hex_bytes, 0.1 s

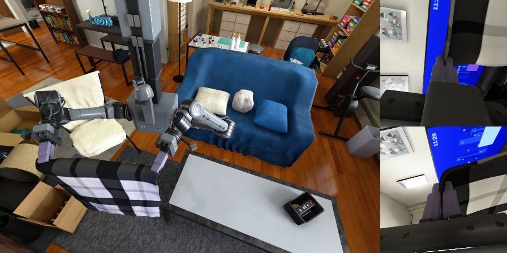R -481 528 299, 31 18 -93, -5 98 17, 7. L -91 527 274, -37 21 -91, 8 98 19, 3. Base. Camera 1310, 4 74 67, 100 -5 0

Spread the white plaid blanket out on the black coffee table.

800800800800800800FEB800800800800800800FCC8008008D6
